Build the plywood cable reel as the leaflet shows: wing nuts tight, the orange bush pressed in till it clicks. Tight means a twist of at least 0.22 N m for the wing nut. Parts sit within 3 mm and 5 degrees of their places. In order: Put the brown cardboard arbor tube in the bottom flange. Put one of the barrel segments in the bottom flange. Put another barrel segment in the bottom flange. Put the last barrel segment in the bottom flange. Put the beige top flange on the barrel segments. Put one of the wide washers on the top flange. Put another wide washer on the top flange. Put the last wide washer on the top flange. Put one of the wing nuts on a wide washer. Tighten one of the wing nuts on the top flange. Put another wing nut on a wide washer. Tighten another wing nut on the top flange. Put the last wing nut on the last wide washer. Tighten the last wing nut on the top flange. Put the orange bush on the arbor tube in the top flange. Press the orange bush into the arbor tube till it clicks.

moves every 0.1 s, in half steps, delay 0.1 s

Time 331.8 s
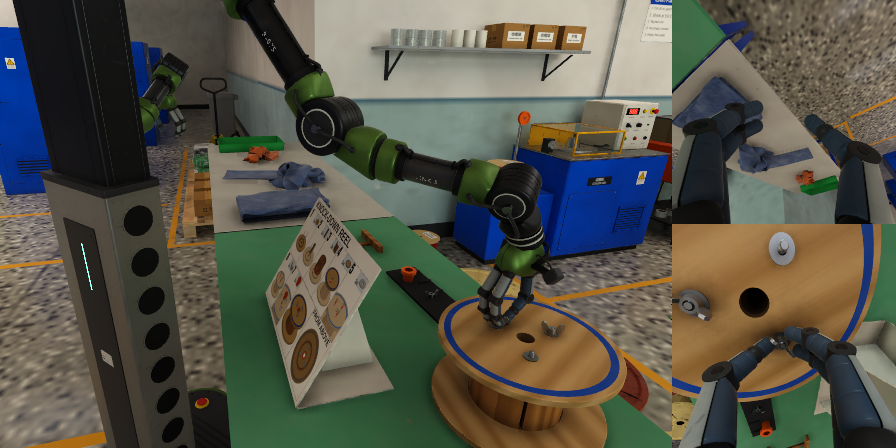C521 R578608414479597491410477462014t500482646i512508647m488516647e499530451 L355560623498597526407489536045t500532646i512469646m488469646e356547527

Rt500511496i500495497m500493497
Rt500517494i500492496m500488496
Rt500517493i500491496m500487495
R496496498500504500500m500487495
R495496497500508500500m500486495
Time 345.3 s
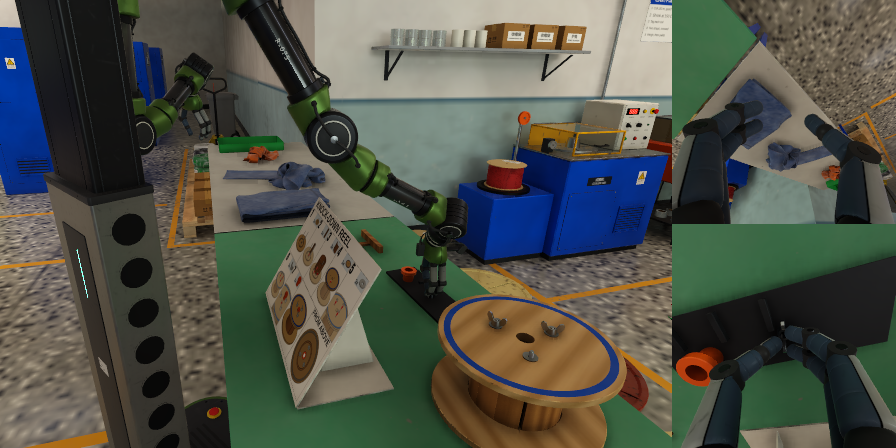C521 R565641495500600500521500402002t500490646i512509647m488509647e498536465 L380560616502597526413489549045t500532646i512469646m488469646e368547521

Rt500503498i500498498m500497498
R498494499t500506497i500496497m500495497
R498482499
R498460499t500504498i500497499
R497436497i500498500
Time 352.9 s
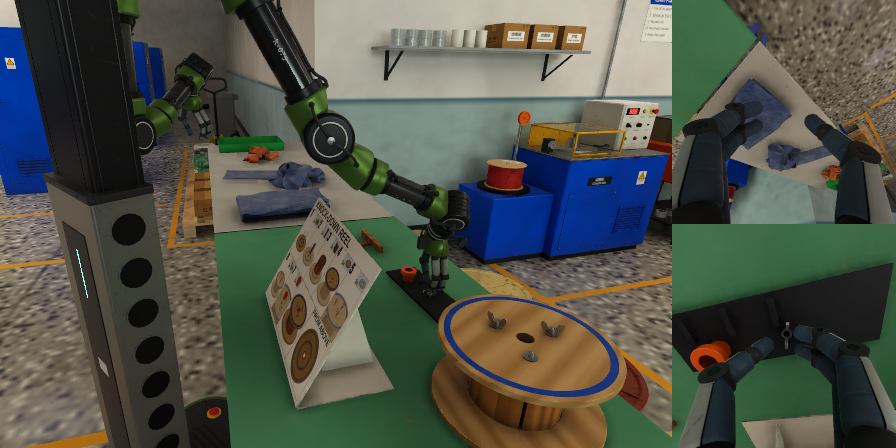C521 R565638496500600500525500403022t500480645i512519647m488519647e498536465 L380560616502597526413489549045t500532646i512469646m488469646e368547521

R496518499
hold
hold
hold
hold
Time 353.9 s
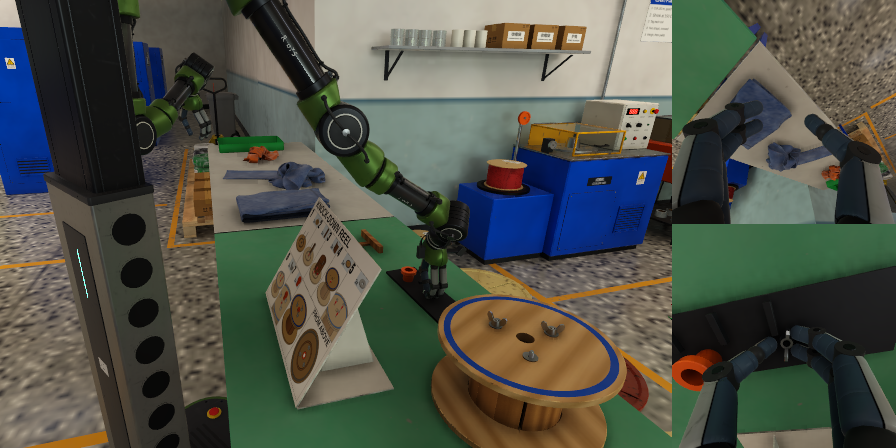C521 R565643496500600500526500403013t500484645i512515647m488514647e503533466 L380560616502597525413489549045t500532646i512469646m488469646e368547521

Ri500495500m500494500
Rt500505500i500495500m500494499
Rt500502499i500498499m500497499
Rt500505498i500496498m500495498
Rt500507496i500495497m500494497
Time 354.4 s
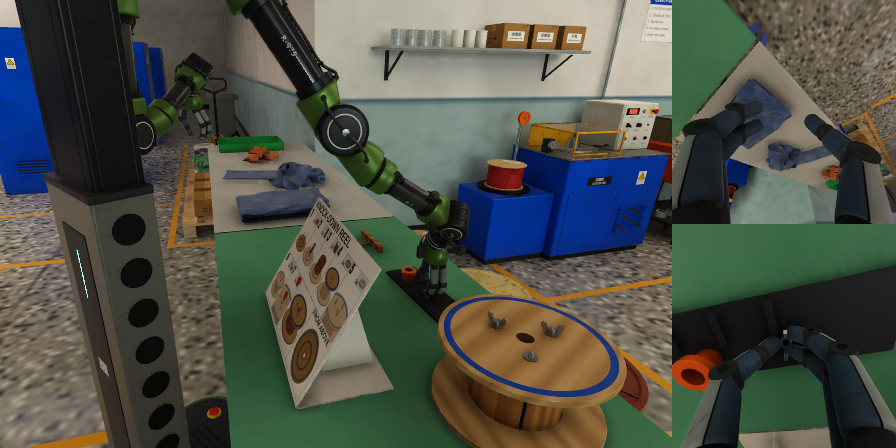C521 R565643496500600500526500403006t500487646i512511647m488510648e503533466 L380560616502597526413489549045t500532646i512469646m488469646e368547521

Rt500507497m500495497
Rt500507497i500494498m500494497
R498494499m500494498
R498484499
R498470499
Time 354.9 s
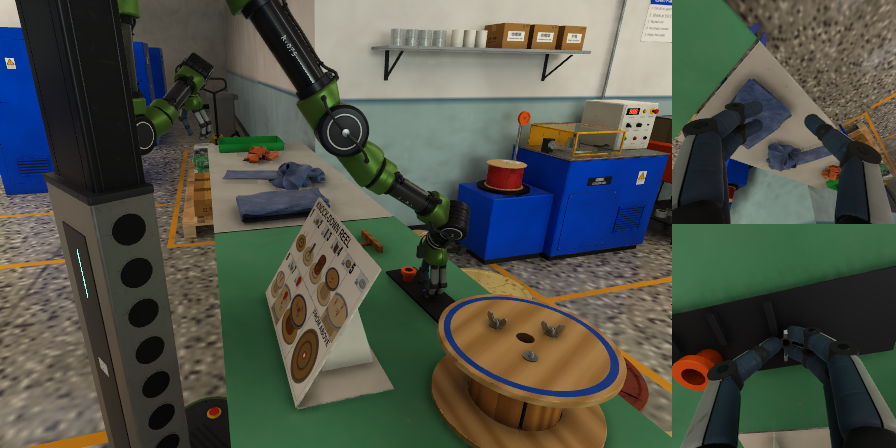C521 R565643496500600500526500403005t500488645i512511647m488509647e503533466 L380560616502597526413489549045t500532646i512469646m488469646e368547521

R498456499
R498444499
R496438499
R496446499
R496466499
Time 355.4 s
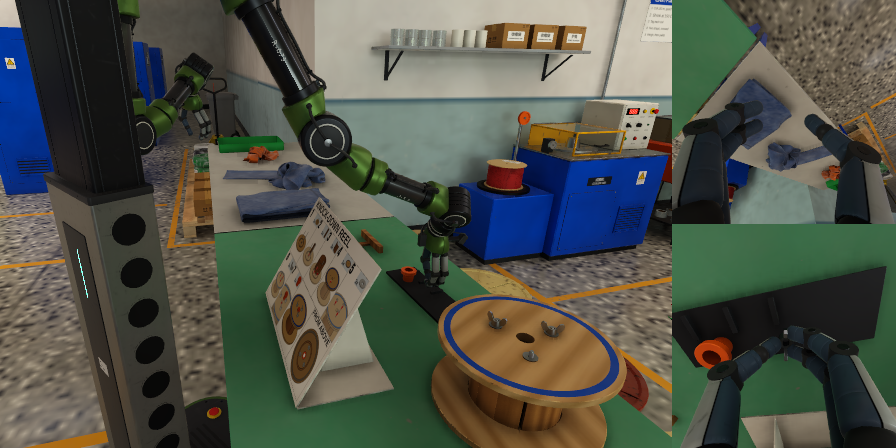C521 R565633496500600500526500403005t500488645i512511647m488509647e495538465 L380560616502597526413489549045t500532646i512469646m488469646e368547521

hold
hold
hold
hold
R500472496500496500500
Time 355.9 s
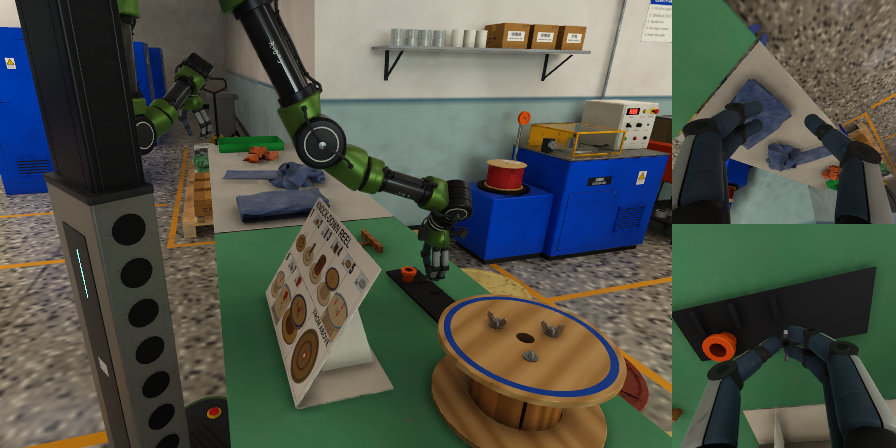C521 R565631496500600500526500403005t500488645i512511647m488509647e492539464 L380560616502597525413489549045t500532646i512469646m488469646e368547521

R501444485500486500500
R507414460501458498500
R511400432500428496500
R515410410498406478500
R515430399496398460500
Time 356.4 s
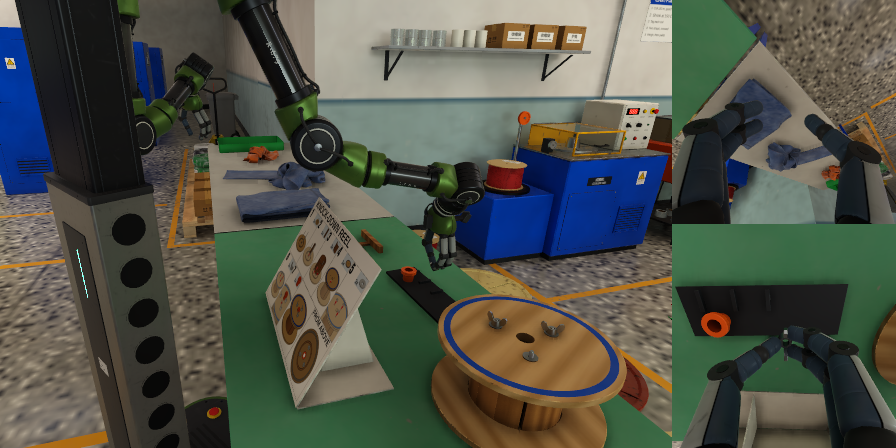C521 R567618489502600500549499413005t500488645i512511647m488509647e491540463 L380560616502597526413489549045t500532646i512469646m488469646e368547521

R512452397490394447500
R510464397480394441500
R510470395467392447500
R512474391454390457500
R517474389445388475500
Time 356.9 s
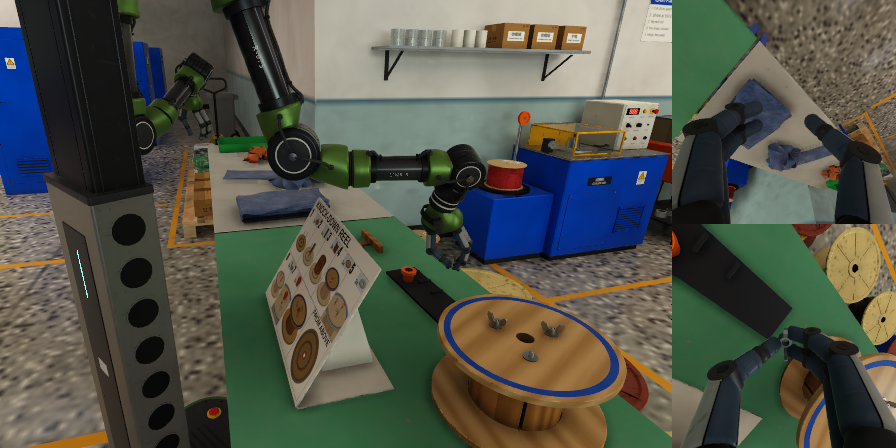C521 R571609469537593504589466469005t500488645i512511647m488509647e481543458 L380560616502597526413489549045t500532646i512469646m488469646e368547521

R520476388441388492500
R522476386441388514500
R523474389447390531500
R524474393461394551500
R525476396473396565500
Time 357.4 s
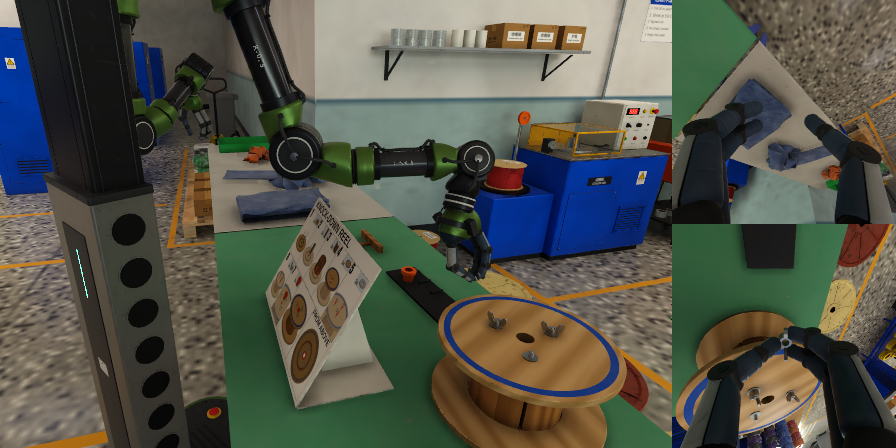C521 R575604447534594500580471552005t500488645i512511647m488509647e483543457 L380560616502597525413489549045t500532646i512469646m488469646e368547521

R526474394481392559500
R523474389487386546500
R521472384491378529500
R519472379492374514500
R519472379494374504500
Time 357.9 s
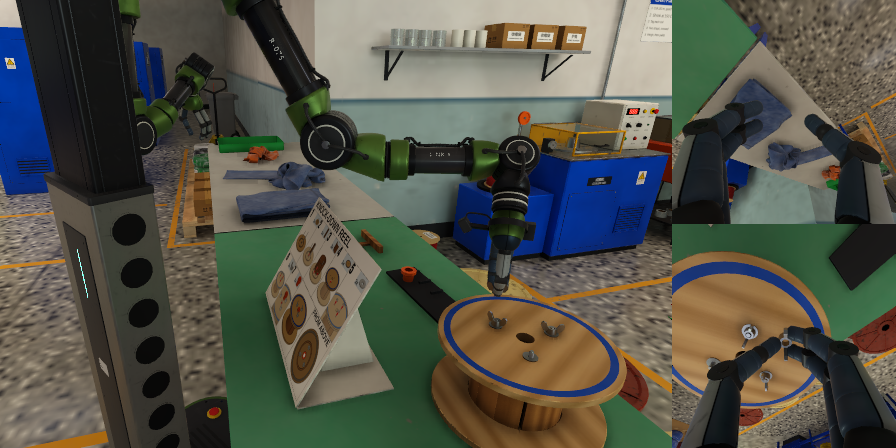C521 R580600425501600502524498597005t500488645i512511647m488509647e498536452 L380560616502597526413489549045t500532646i512469646m488469646e368547521

R518476381496374499500
R519482383497378497500
R521492390497386497500
R517514406495406496500
R513532428496428494500
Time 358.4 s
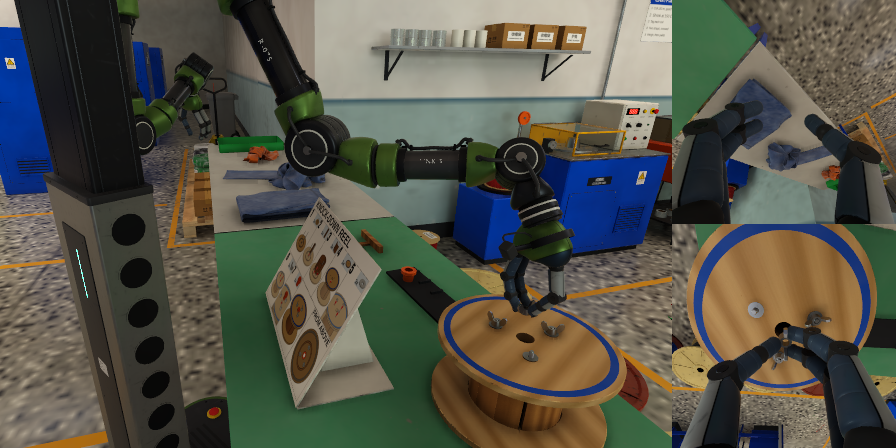C521 R584597403498600502444498583005t500488645i512511647m488509647e494538445 L380560616502597526413489549045t500532646i512469646m488469646e368547521

R506534455498454495500
R502524477
hold
hold
hold
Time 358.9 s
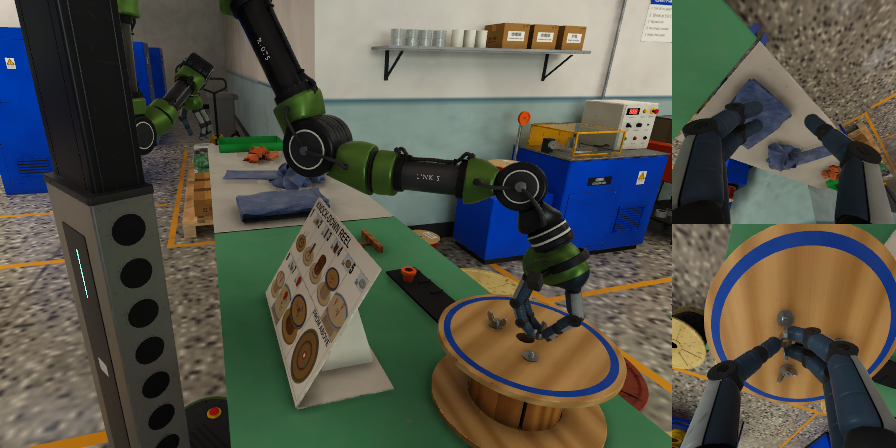C521 R586602395500600500424500566005t500488645i512511647m488509647e494537441 L380560616502597526413489549045t500532646i512469646m488469646e368547521

hold
hold
R489508489
R479518481
R479524481
R485522488
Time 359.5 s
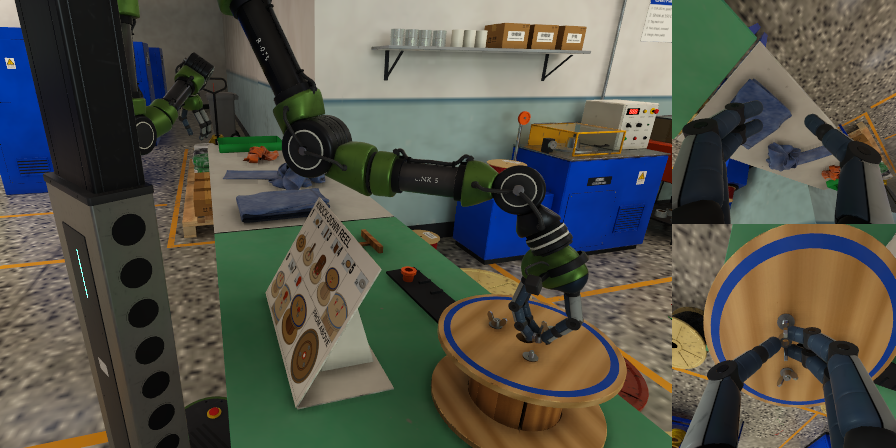C521 R585603394500600500424500565005t500488645i512511647m488509647e493537440 L380560616502597526413489549045t500532646i512469646m488469646e368547521

R491520495
R496518499
hold
hold
hold
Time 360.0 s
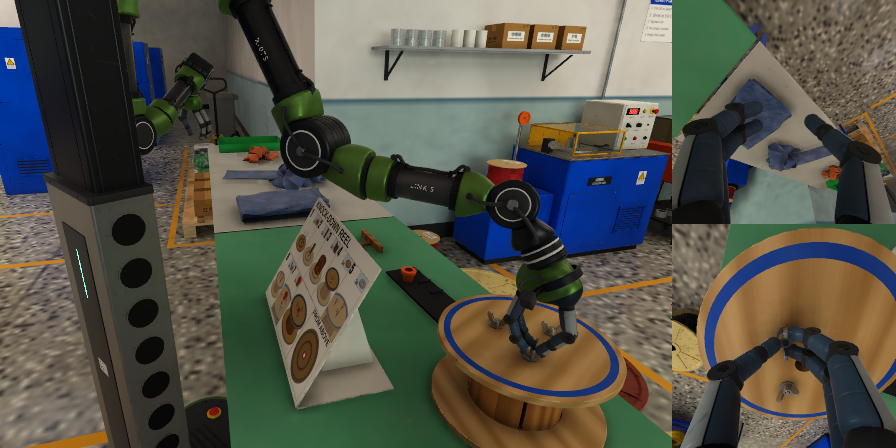C521 R584608393500600500424500565005t500488645i512511647m488509647e493537440 L380560616502597526413489549045t500532646i512469646m488469646e368547521

hold
R496498500
hold
Rt500503499i500497499m500497499
Rt500501500i500500501m500500501
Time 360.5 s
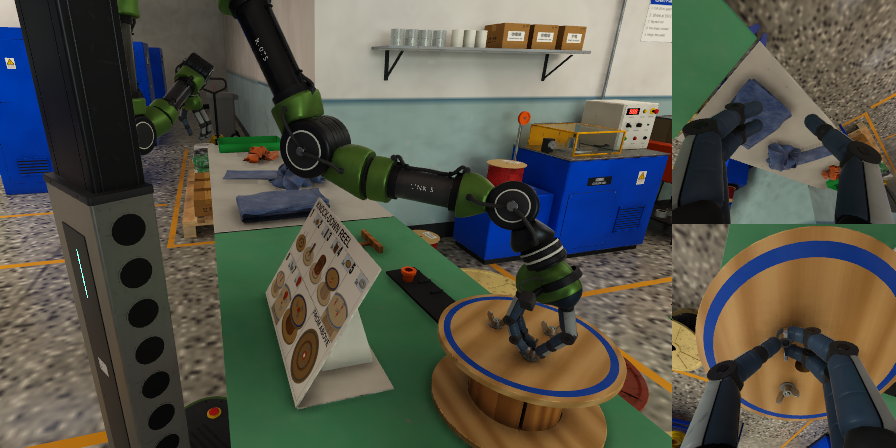C521 R584608393500600500424500565005t500488645i512511647m488509647e493537440 L380560616502597526413489549045t500532646i512469646m488469646e368547521

Rt500499500i500502500m500502500
Rt500497500i500503500m500503500
R496498499t500496499i500504499m500504499
hold
Rt500499500m500505500
Ri500501500m500503500
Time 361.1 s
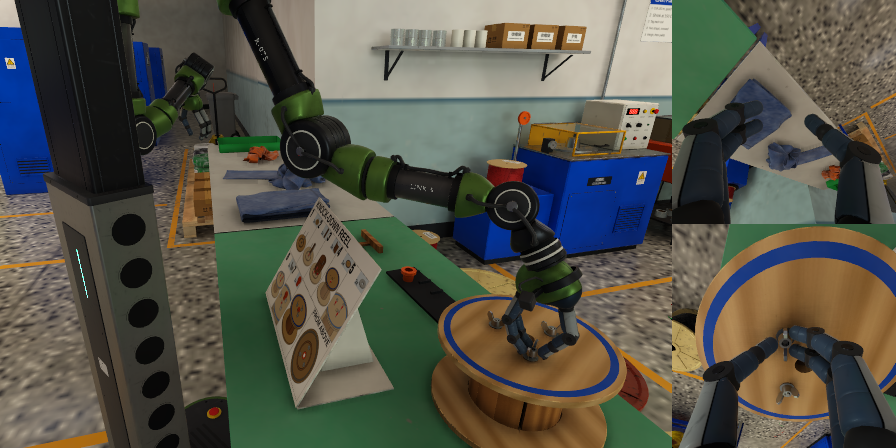C521 R583608393500600500424500565013t500484645i512515647m488513647e493537440 L380560616502597526413489549045t500532646i512469646m488469646e368547521

R497496497509508510500t500500501
R492494493526522527500
R491490490533554532500
R489490496528594522500
R489492500515628510500
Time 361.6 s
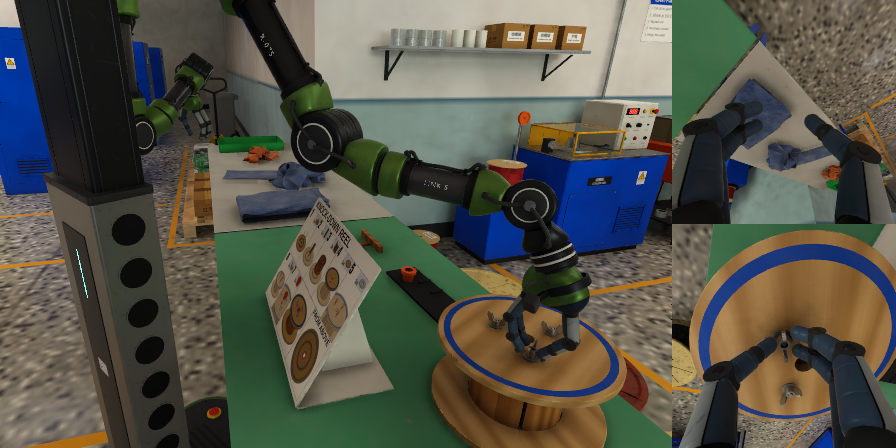C521 R582608392489598514438483576015t500484646i512516647m488516647e502531434 L380560616502597525413489549045t500532646i512469646m488469646e368547521

R490494503506648502500
R492494505500654500500
R493496506498656499500
R495498507497658501500t500501499
R498498506499658502500
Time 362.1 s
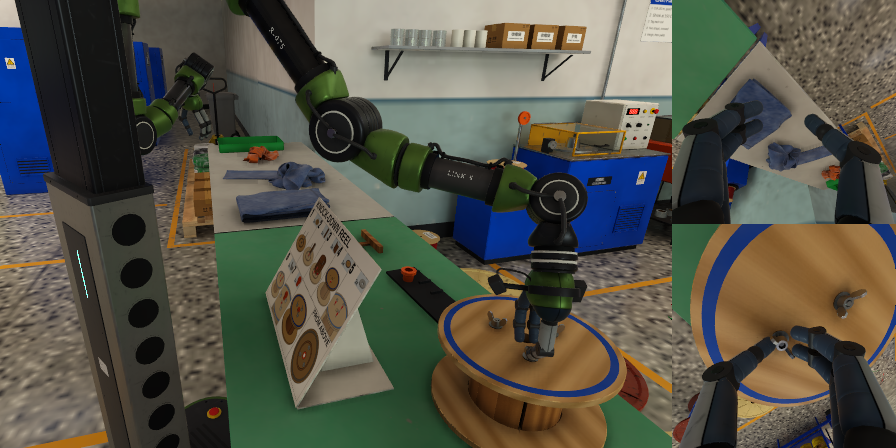C521 R582607393506597522522477595017t500482646i512516647m488516647e506528433 L380560616502597526413489549045t500532646i512469646m488469646e368547521

R500498506499658502500t500502499
R500496504499656502500
R500496504499656502500
R501496503500656500500
R501496503500658500500t500503499m500499499
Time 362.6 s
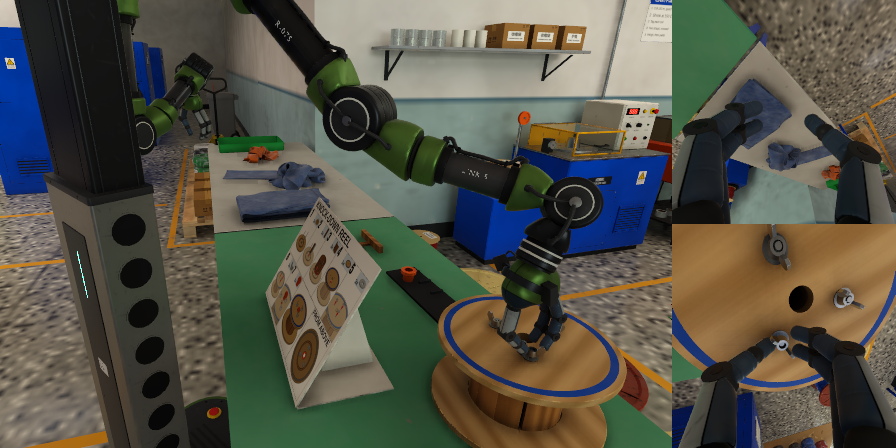C521 R583607394522597505594477523017t500482646i512516647m488516647e512523430 L380560616502597526413489549045t500532646i512469646m488469646e368547521

R502496501502658501500
R503498499502658501500
R503498497502658501500t500503499
R503496497501658498500
R502496494501658498500t500503499
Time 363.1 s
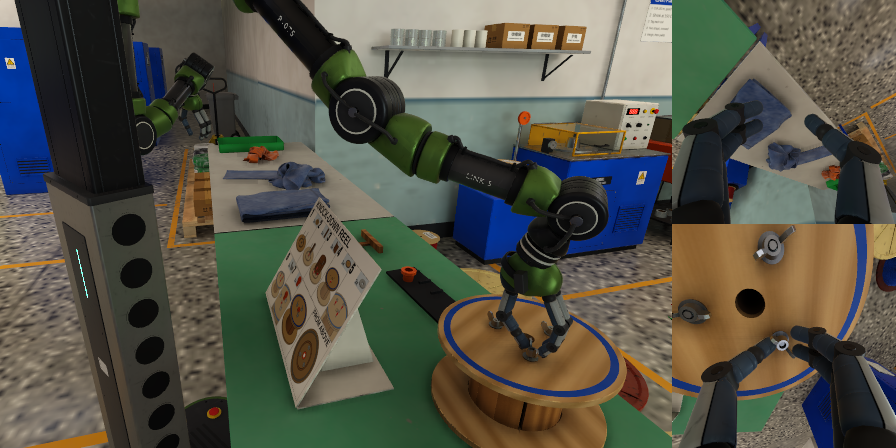C521 R584607394515597482564477427016t500483645i512516647m488516646e514520427 L380560616502597526413489549045t500532646i512469646m488469646e368547521

R500496494501658498500m500499500
R498496493503656499500t500504499
R497490497
R496478500503512499500
R494468504501424498500
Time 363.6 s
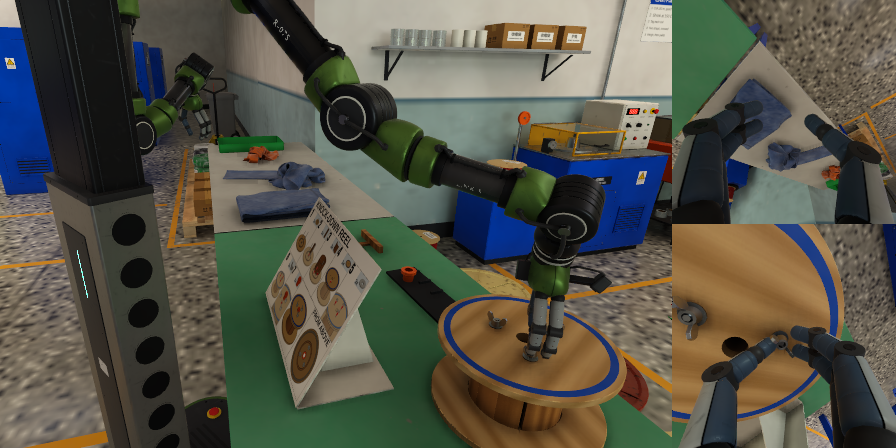C521 R584607393492597478469476408015t500483645i512516647m488516647e511523428 L380560616502597526413489549045t500532646i512469646m488469646e368547521

R493466506501370498500
R493472508500350500500t500501500
R491482507501344503500t500498501
R489492506501342503500
R487496506500342504500
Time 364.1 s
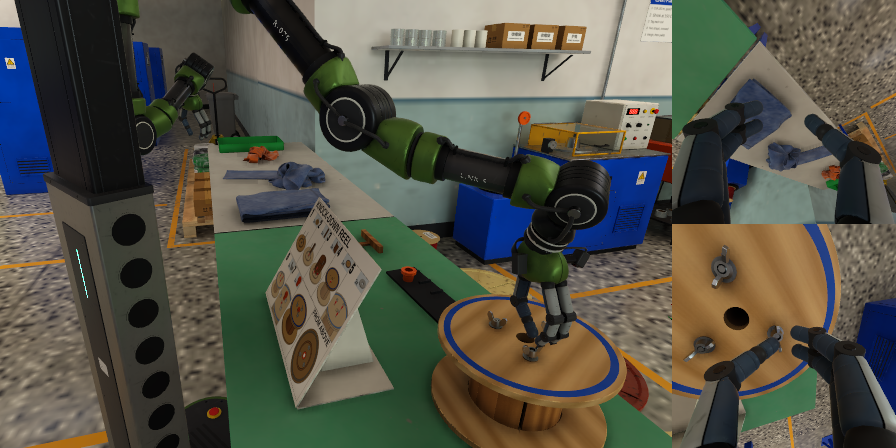C521 R584602393510597478539476411013t500486645i512516647m488515647e511523428 L380560616502597526413489549045t500532646i512469646m488469646e368547521

R488498504500342504500
R487496501500342504500t500499500
R487496499500342504500
R488498498501342503500
R489498496499342502500
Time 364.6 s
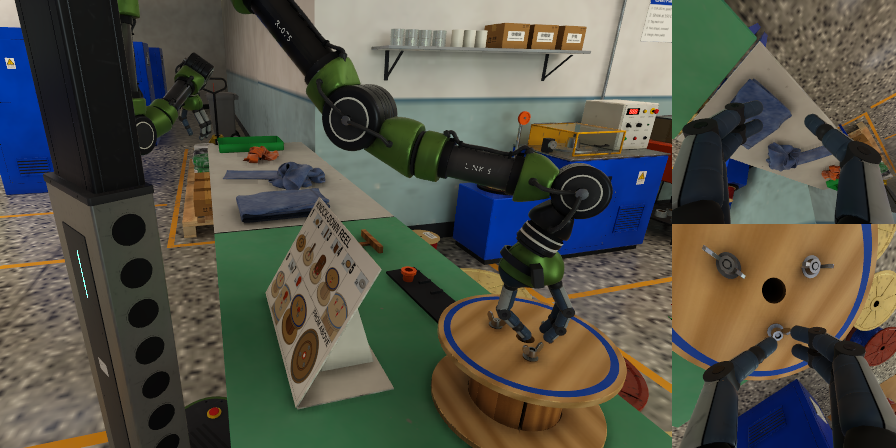C521 R583601394523597501597477506015t500484646i512516647m488515646e511524431 L380560616502597526413489549045t500532646i512469646m488469646e368547521

R490498494499342502500
R492504493497342501500
R492518493497342503500
R494526493497396501500
R494530500497488501500
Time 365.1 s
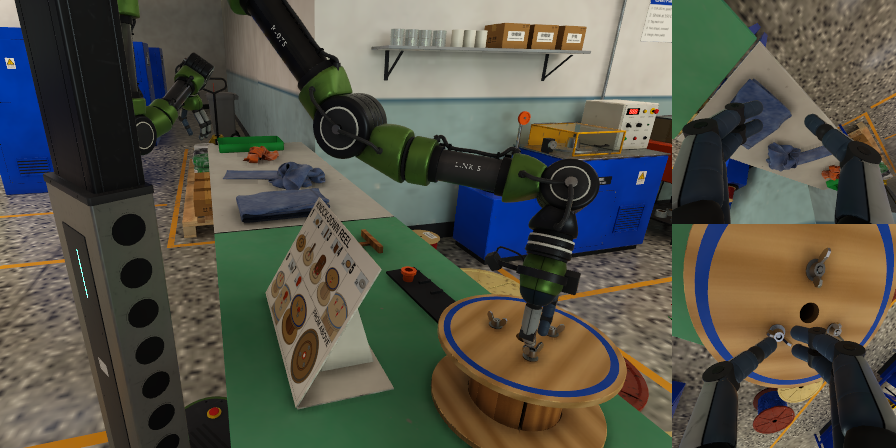C521 R582603393511597520548477585015t500483646i512516647m488515646e507527433 L380560616502597526413489549045t500532646i512469646m488469646e368547521

R496524505498576499500
R497514507498628499500
R497506507498650499500
R500500506500656500500
R500500504500658500500
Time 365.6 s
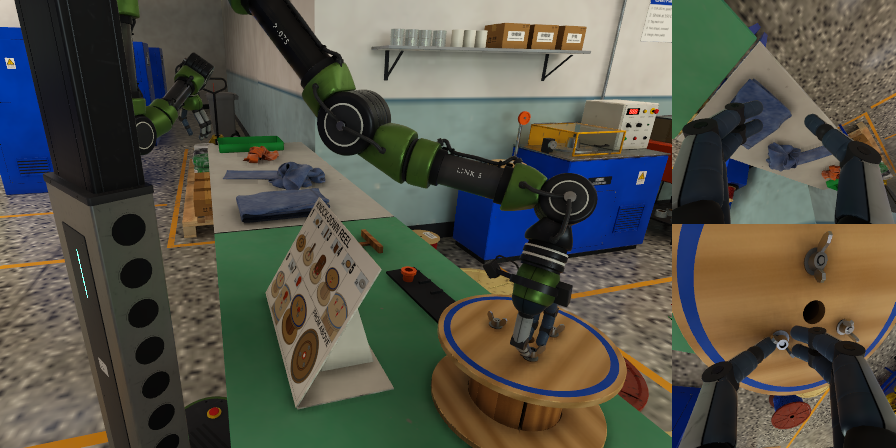C521 R582607394518597514575477562016t500483646i512516647m488516647e510525432 L380560616502597526413489549045t500532646i512469646m488469646e368547521

R501498503500658500500
R501498503502658501500
R502498501502658501500t500502500
R503498499502658501500
R503498497502658501500
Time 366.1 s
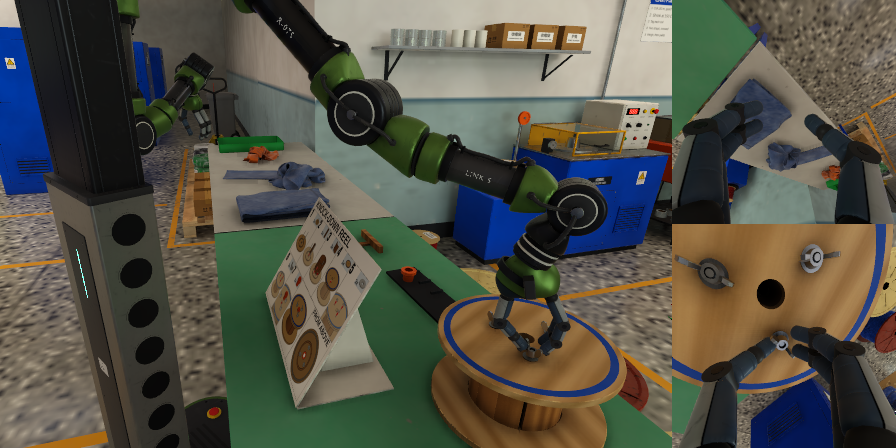C521 R584607394521597490589476461016t500482646i512516647m488516647e514520429 L380560616502597526413489549045t500532646i512469646m488469646e368547521

R503498497503658499500t500502499
R501498496503658499500
R500498494501658498500
R498498493501658498500
R497490497501606498500m500499500
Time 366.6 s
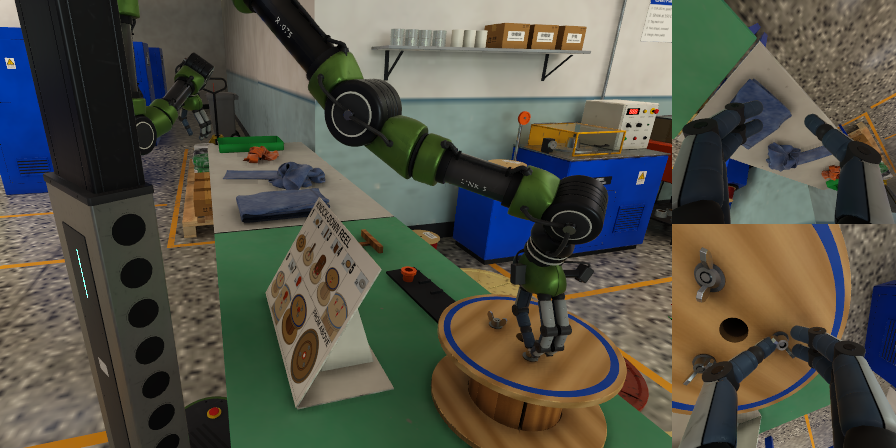C521 R584607393501597476506476403016t500483646i512516647m488516647e512521427 L380560616502597526413489549045t500532646i512469646m488469646e368547521

R496478500503512499500
R494468504501424498500
R493466506500372500500
R493472508500350500500
R491482507501344503500t500499500
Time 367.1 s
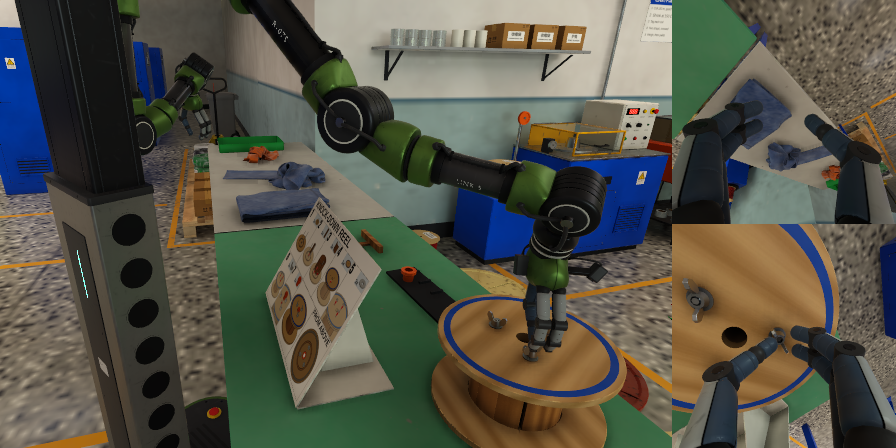C521 R584604393500597476498476403014t500484645i512516647m488515647e510524428 L380560616502597526413489549045t500532646i512469646m488469646e368547521

R489490506501344503500
R488494504500344504500
R488496504500342504500
R489496502500342504500
R487498499500342504500
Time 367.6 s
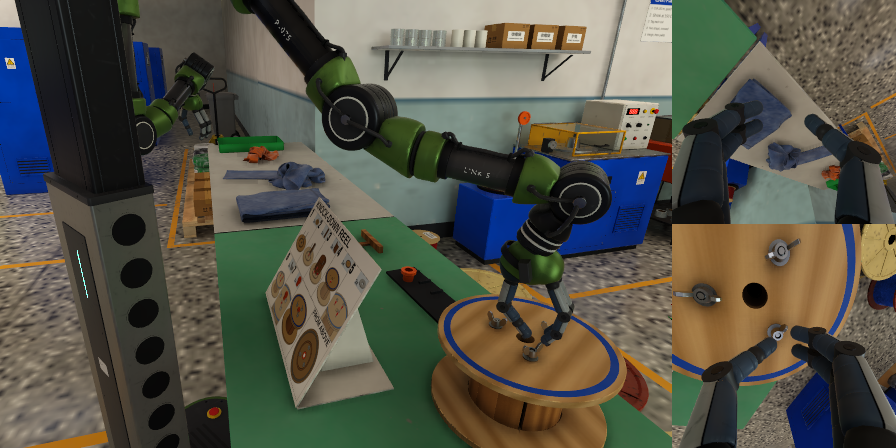C521 R584602394521597488586476454015t500483645i512516647m488515647e511523429 L380560616502597526413489549045t500532646i512469646m488469646e368547521

R488498498500342504500
R489498496499342504500
R490498494499342502500
R492504493499342502500
R492518493499342502500
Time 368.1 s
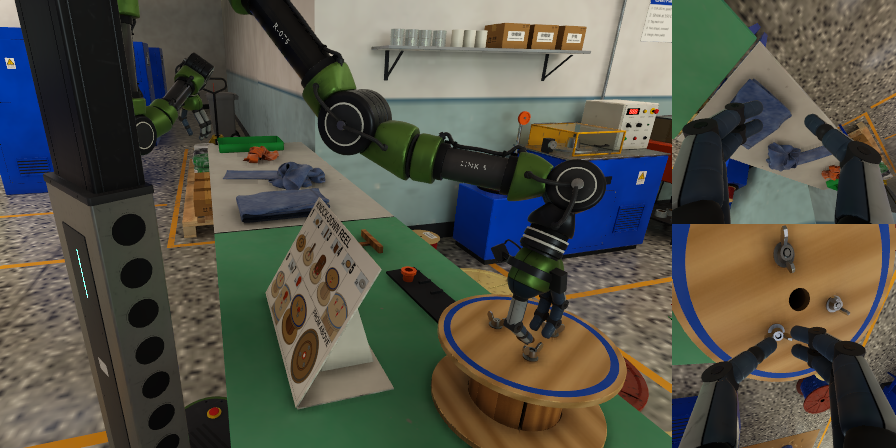C521 R583602394519597513580477556015t500483645i512516647m488515647e509526432 L380560616502597526413489549045t500532646i512469646m488469646e368547521

R495522492497368501500
R494516493497416501500
hold
R498500499498486499500
hold
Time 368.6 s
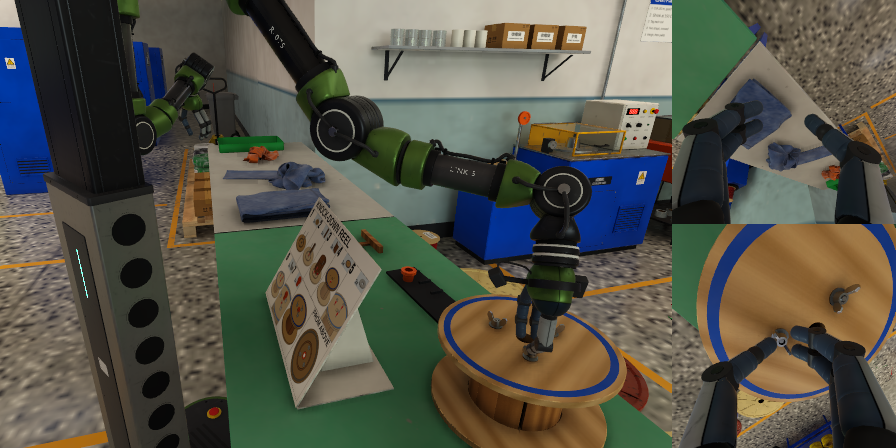C521 R582605393503597522516478596015t500483645i512516647m488515647e506528433 L380560616502597526413489549045t500532646i512469646m488469646e368547521

hold
R497508503501548498500
R497516507501598496500
R497514507501636496500
R497508507501652498500
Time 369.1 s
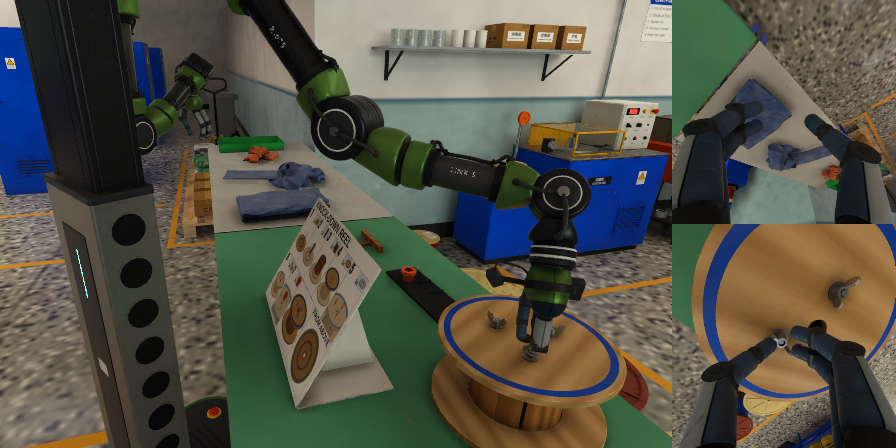C521 R582606393508597521534477591015t500483645i512516647m488515647e507527433 L380560616502597526413489549045t500532646i512469646m488469646e368547521

R498504506502656501500t500501500m500501500
R500500506502658501500
R500498504501658503500
R503498503501658503500
R503498503504658501500m500499500
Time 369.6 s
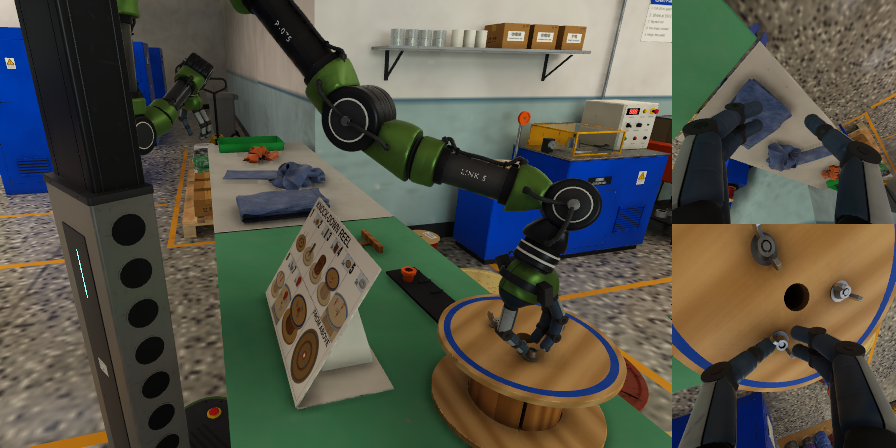C521 R583607394524597503596476513017t500482645i512516647m488516647e512523430 L380560616502597526413489549045t500532646i512469646m488469646e368547521

R504498501504658501500t500502501
R503498499504658501500
R503498497504658501500t500502500
R501498496503658499500
R502498494503658499500t500502499
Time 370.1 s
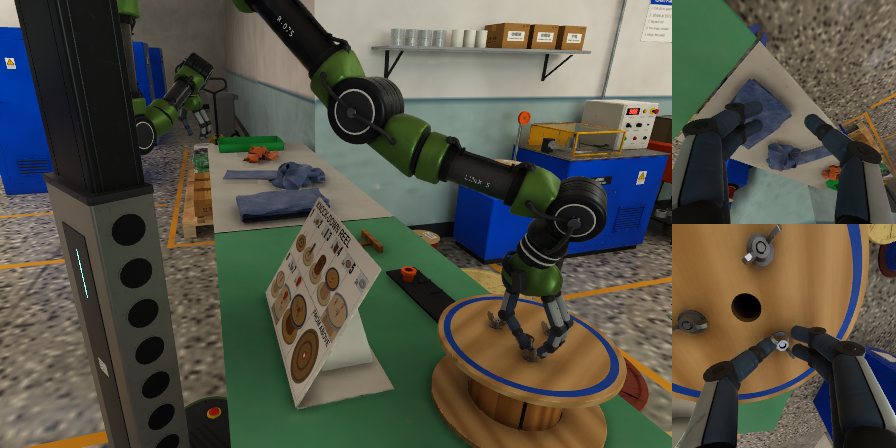C521 R584608394514597481555476420016t500483646i512516647m488516647e514520427 L380560616502597526413489549045t500532646i512469646m488469646e368547521

R500498494503658499500t500502499
R498496493503642499500
R496484499503560499500
R495472502501466498500
R493466506501392498500t500503499
